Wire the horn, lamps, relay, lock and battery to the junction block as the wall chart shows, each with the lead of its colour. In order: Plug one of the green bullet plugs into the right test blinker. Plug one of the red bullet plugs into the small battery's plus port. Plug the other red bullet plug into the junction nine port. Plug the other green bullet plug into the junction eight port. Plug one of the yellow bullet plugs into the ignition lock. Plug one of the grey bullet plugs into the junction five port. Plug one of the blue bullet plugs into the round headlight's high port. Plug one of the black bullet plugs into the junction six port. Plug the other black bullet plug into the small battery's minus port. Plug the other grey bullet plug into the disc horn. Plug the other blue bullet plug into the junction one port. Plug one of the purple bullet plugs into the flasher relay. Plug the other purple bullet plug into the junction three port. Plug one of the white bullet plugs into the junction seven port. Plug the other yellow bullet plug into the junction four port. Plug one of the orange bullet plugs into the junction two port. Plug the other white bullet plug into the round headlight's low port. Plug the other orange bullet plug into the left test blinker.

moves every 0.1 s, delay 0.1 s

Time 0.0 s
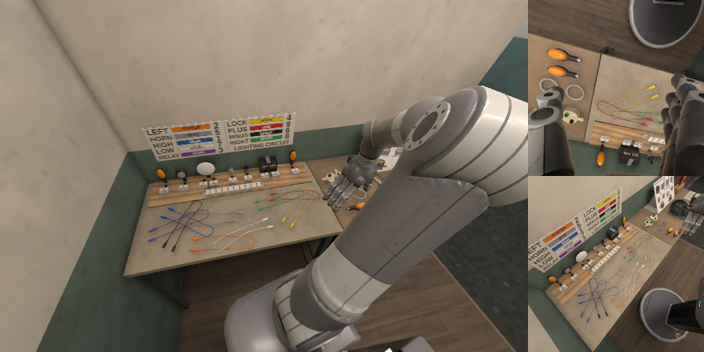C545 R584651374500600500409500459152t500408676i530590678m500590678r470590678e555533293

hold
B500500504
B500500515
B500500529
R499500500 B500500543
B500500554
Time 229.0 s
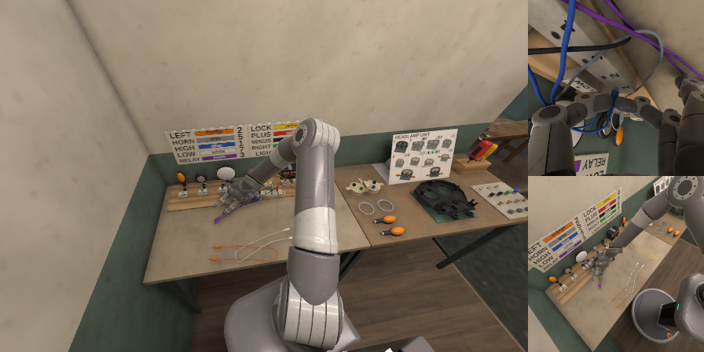C545 R452709422446577534460512409002t500483661i530595676m500508658r470594676e533577359

R499508499t500517488m500483489
Rm500482489
hold
R498499499
R498497499
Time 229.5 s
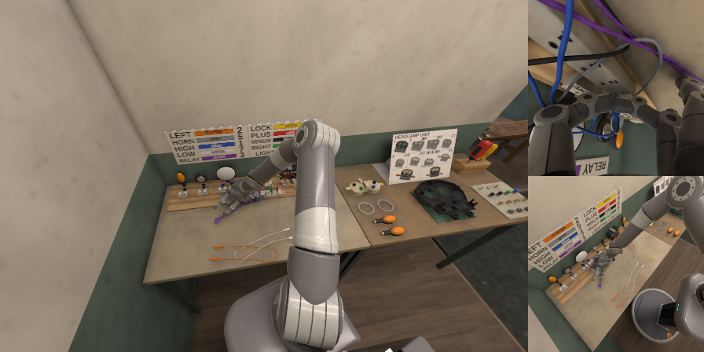C545 R452711422447578533460510409000t500486659i530595676m500503656r470594676e534579360

R498497500t500517488
Rm500481488
hold
hold
Rt500517489m500482489r500501500
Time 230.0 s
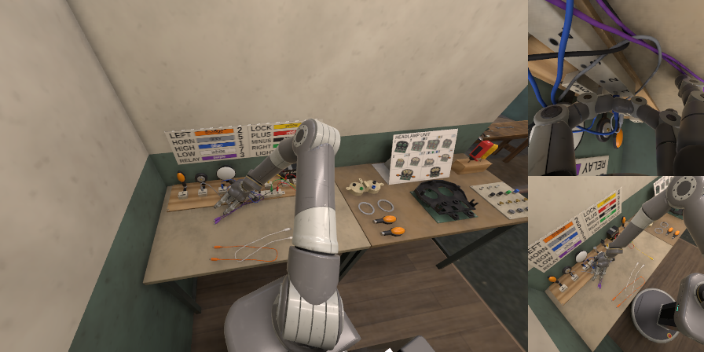C545 R452711421447578533460511409000t500486659i530595676m500503656r470594676e533578359

Rt500511492i500509495m500490494r500509495
Rt500500497i500519489m500505501r500519489
Rt500494499i500522487m500514504r500522487
Rt500493499i500520486m500514504r500521486
R499499500t500494500i500514489m500513504r500514489
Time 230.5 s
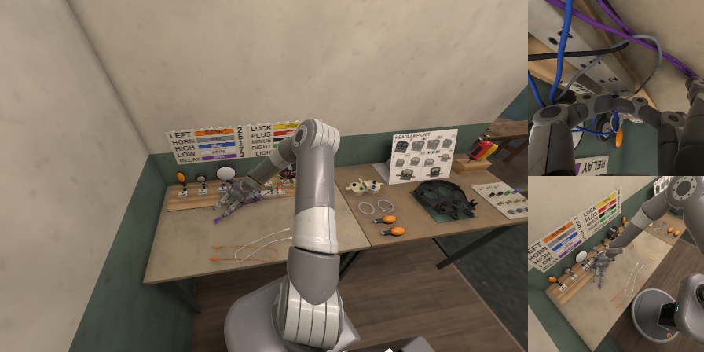C545 R452711421447578533460511409000t500485658i530611668m500507656r470611667e533578359

Rr500507494
Rm500502501
R500500500499500499500r500503497
R500498500497500495500r500501499
R501496501494501491500r500501499e522514503
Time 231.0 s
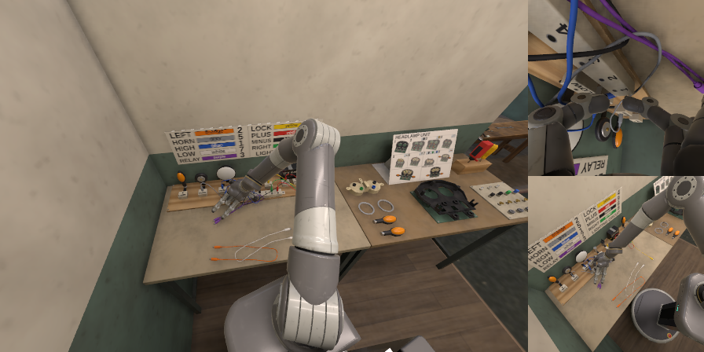C545 R452710421447578532460511409017t500479658i530624657m500519660r470624658e534578359

R500495502492501488500r500502498e513512503
R498494501490501487500t500501500
R498494501490501486500
R499494501490501485500
R498494501489501485500
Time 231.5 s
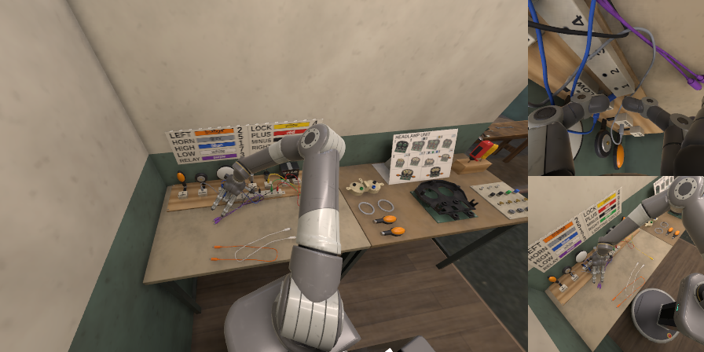C545 R452708422466592520460506408016t500479658i530624657m500519661r470623659e538583361

R497494501489501485500
R498496500492501488500
hold
R500499500499500498500
hold
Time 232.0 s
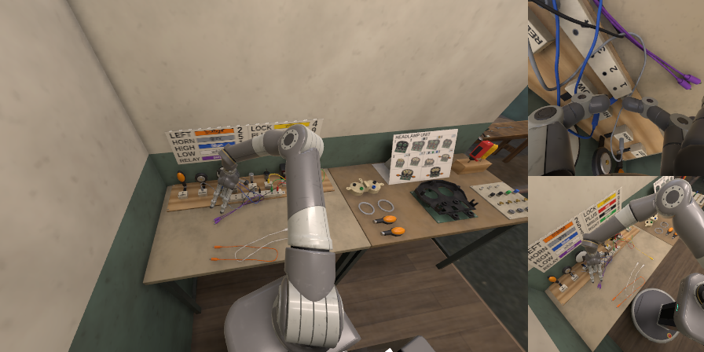C545 R452705422487599506460500409016t500479658i530624657m500519661r470623659e525584363

hold
R497494499
R494486499
R486480498
R477478496
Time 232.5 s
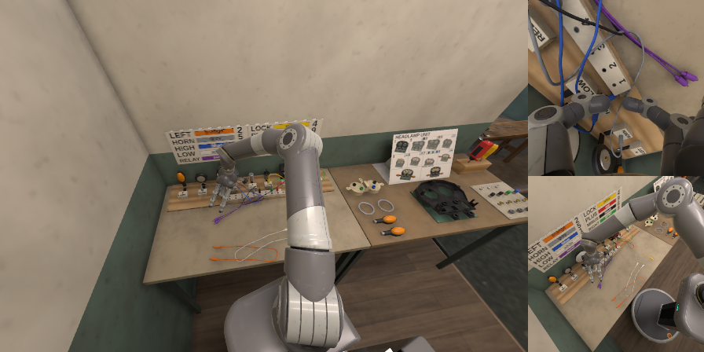C545 R451702422487599506460500408016t500479658i530625657m500519661r470623659e523583362

R471482495
R470489495
R476495496
R485498498
R493500499
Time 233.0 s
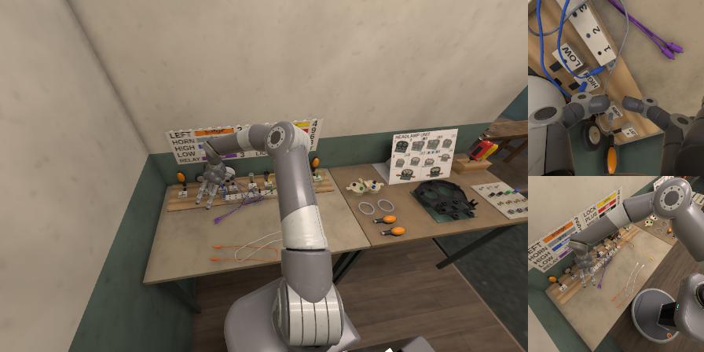C545 R437694419488599505460500408016t500479658i530625657m500519661r470623659e514581361

hold
hold
hold
R501493501499504501500
R503489503497510501500
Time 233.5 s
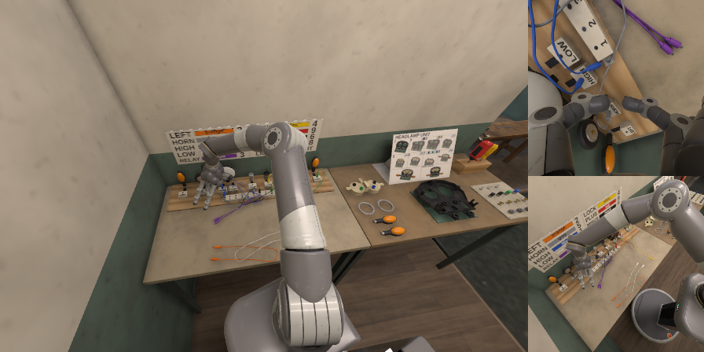C545 R435694419487599505459500409016t500479658i530624657m500519661r470623659e513581361

R506495506494521501500e502504502
R509506508491530501500e500512506
R510512510489534500500e497515507
R510513511489535499500e495517507
R510514510489535499500
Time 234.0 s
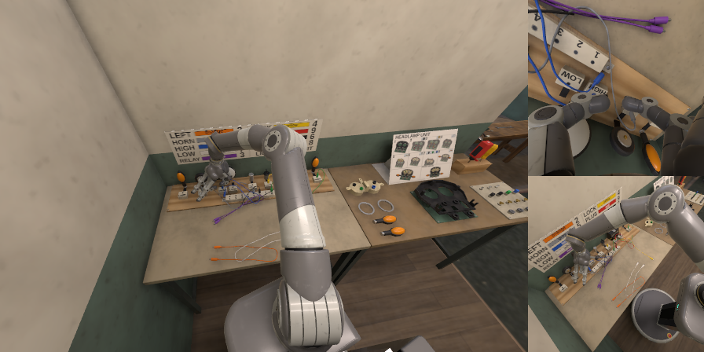C545 R439695423487599497420487441016t500480658i530625657m500519661r470623659e513585362

R510515510489535498500
R509514510490531497500
R507514507492526498500
R505513505495518498500
R504510503497510499500
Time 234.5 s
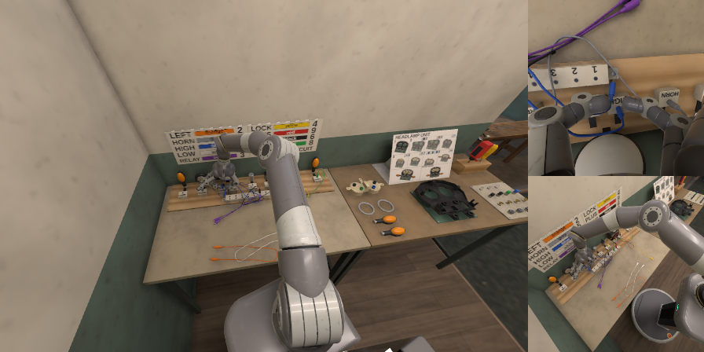C545 R444703428486598486401485499016t500479658i530625657m500519661r470623659e510595366

hold
R500501500
hold
R500500500500500499500
hold
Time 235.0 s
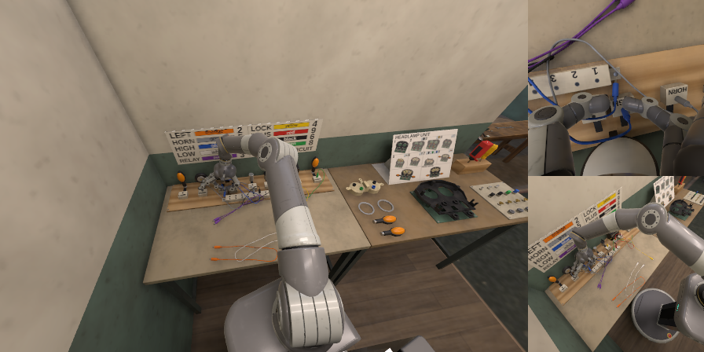C545 R444705428485598485401486505016t500480658i530625657m500519661r470623659e509597367

R500500500500500500500
hold
R500502500
R498507499
R497511499
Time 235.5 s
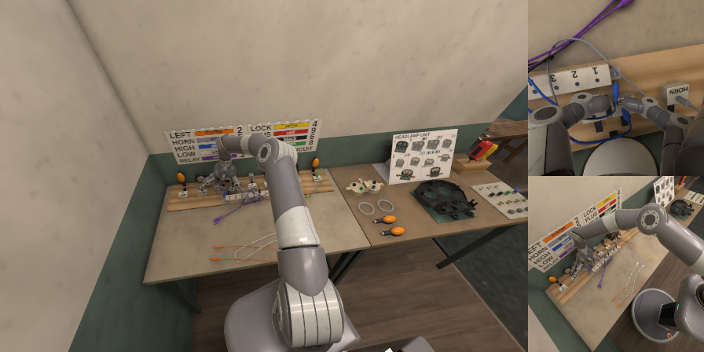C545 R444706428486598485401486505016t500480658i530625657m500519661r470623659e509598366

R497513500r500503497
R498513500r500504496
R499512500
R499511501r500504496
R499509501r500501498
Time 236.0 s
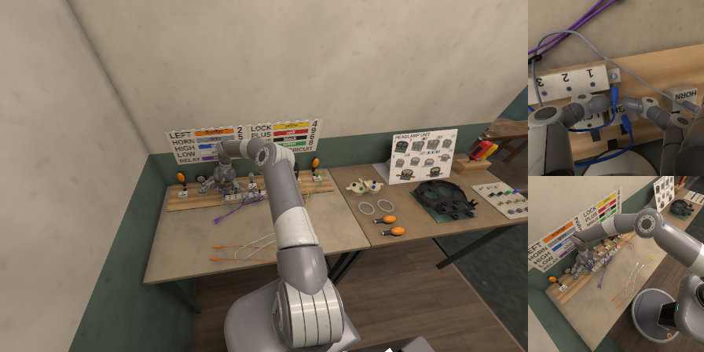C545 R443712428485598485401486505016t500479658i530625657m500519661r470625656e507602367

R499505501t500505500m500494500r500500499
Rr500500499
R500500500r500502498
Rt500504500m500494500
Rt500503500m500494500
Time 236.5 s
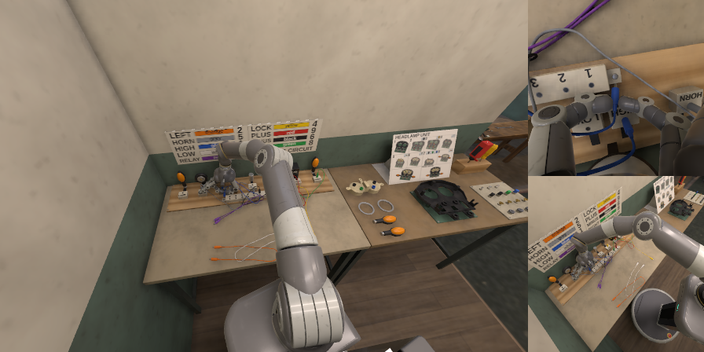C545 R443714429486598485401486505006t500484658i530625657m500513661r470620661e506604368

Rt500501500m500498500
Rt500504497i500498502m500491495r500503497
Rt500511493i500494505m500482488r500499500
Rt500516489i500493506m500474481r500496504
Ri500492506r500494505
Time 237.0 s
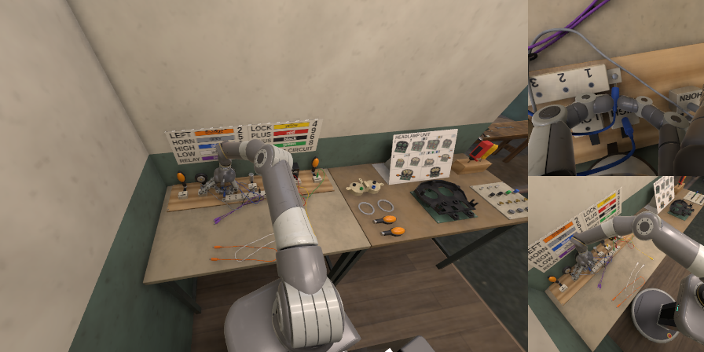C545 R443714429486598485401486505004t500484659i530621660m500512662r470618663e506604368

R500499499t500517489i500492506m500473481r500494504
R500497500i500492506r500494504
R500493500i500492505r500495504
R500488500i500492505r500493505
R500484500i500492505r500493504
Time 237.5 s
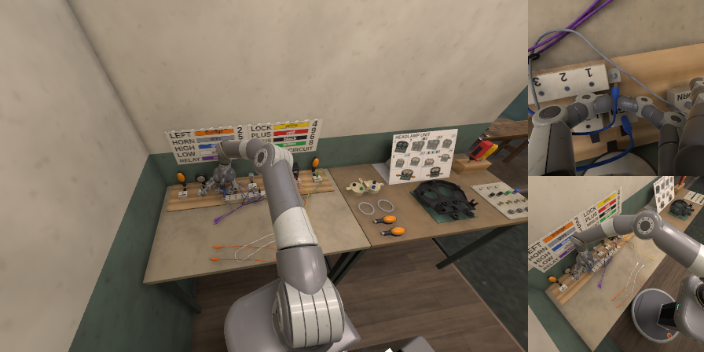C545 R443712428486598485401486505004t500485659i530609668m500512662r470610669e506603367

R500482500i500492505r500498501
R500484499i500492505
R500486500i500493504r500498501
R501490500
hold
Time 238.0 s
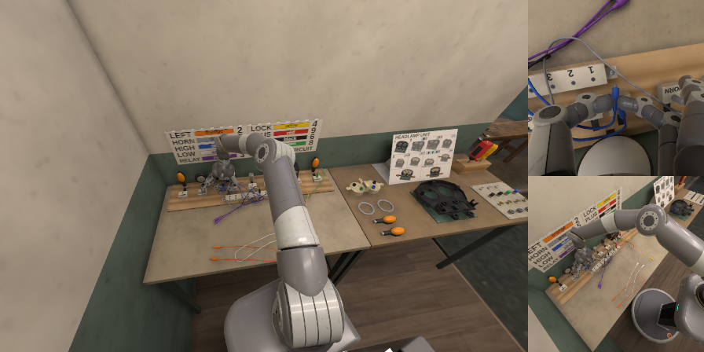C545 R442704428486598485401486505004t500485659i530598675m500512662r470604672e507597366

R500499500r500497501
hold
hold
Ri500499500r500496501
hold
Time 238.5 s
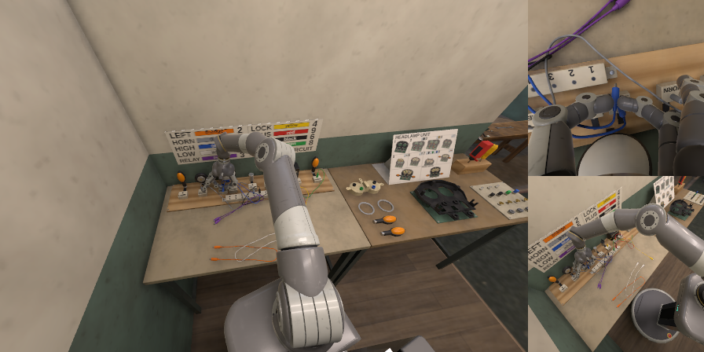C545 R443703428486598485401486505004t500485659i530597676m500512662r470599674e507597366

Ri500499500r500496502
Ri500498500
hold
R500499500
R501496499503497502500
R502491498506493504500e518486499
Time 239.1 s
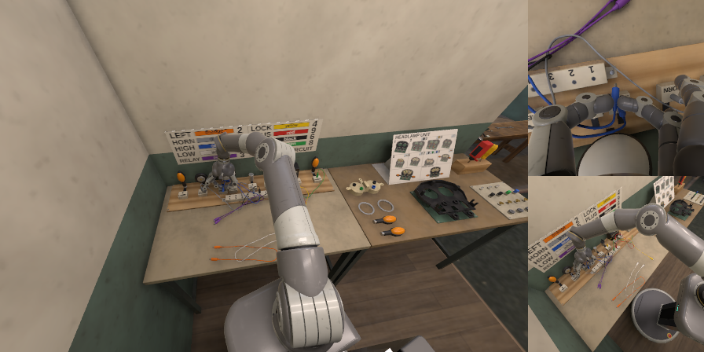C545 R442703428486598485401486505004t500485659i530594676m500512662r470595676e507597366

R506490496510486507500
R508492495515480511500
R510495493517476514500
R511495492518474514500
R511496493519473513500
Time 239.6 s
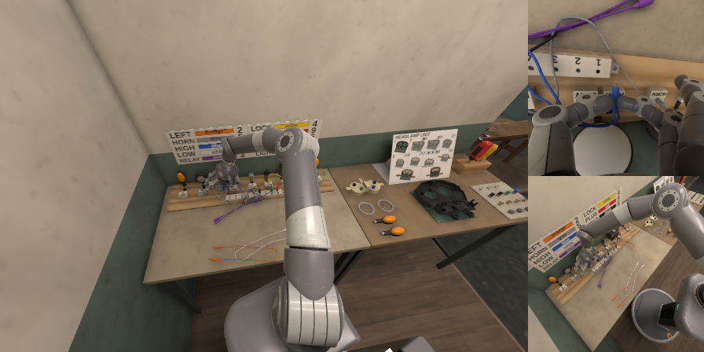C545 R445699427472596501408474471004t500485659i530594676m500512662r470595677e526586364

R510497493521473511500
R510497493523474508500
R509498493524475506500
R507502494522478505500
R506508495519482505500
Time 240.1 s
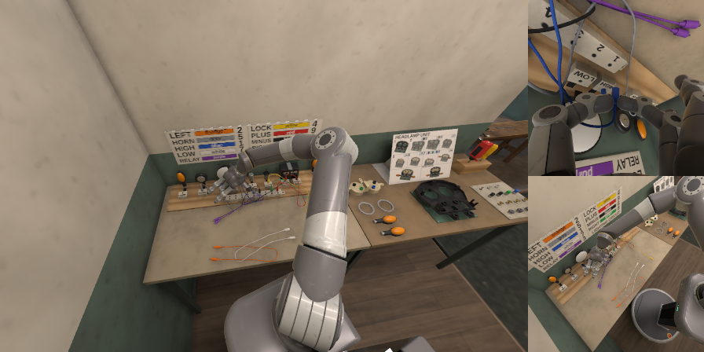C545 R450697423451585519441484421004t500485659i530594676m500512662r470595677e549584359

R503511497513488504500
R502511499507494503500
R501508500
R500503500
R500500500500500500500
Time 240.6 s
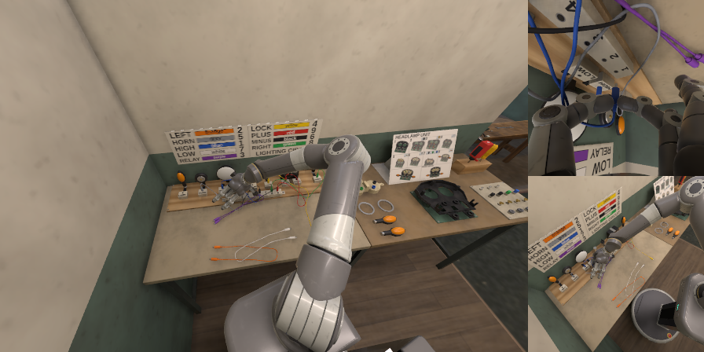C545 R452701422442577526459500409004t500485659i530594676m500512662r470595677e558590358

hold
hold
R500505500501500499500
R501510499502500498500
R501511499
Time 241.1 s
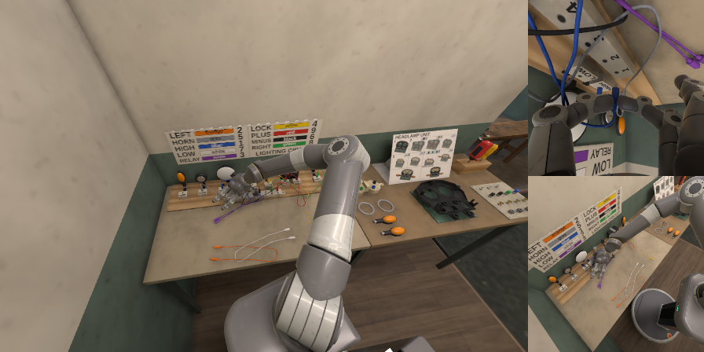C545 R452702422442577527459501409004t500485659i530594676m500512662r470595677e557590358

R501509500
R501507500
R500505500
R500504500
hold
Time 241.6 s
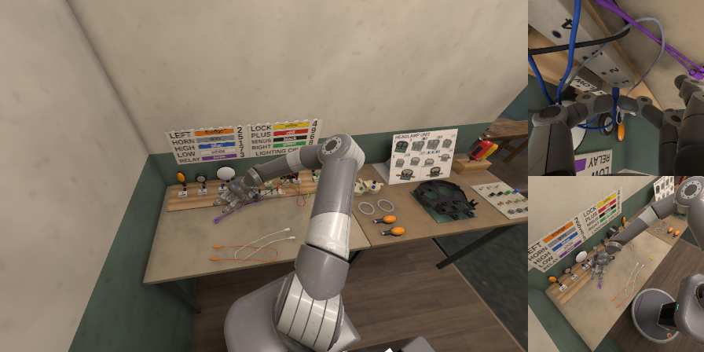C545 R452707422443577527459502409004t500485659i530594676m500512662r470595677e554590359

R500503500
R500503500
R500504500
R500506500
R500507500
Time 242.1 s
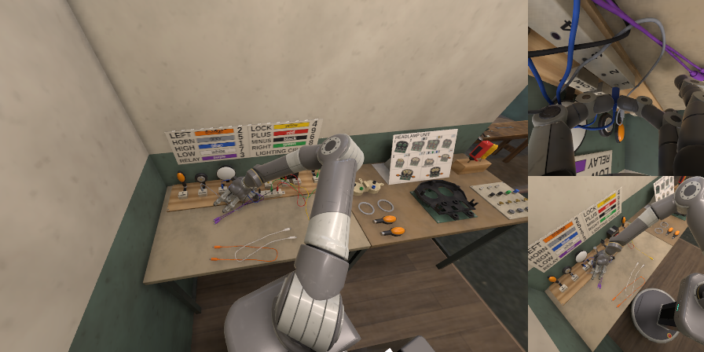C545 R452708422443577528459503409004t500485659i530594676m500512662r470595677e554590360

R500508500
R500509499
R500510499
R501510499
R501509499
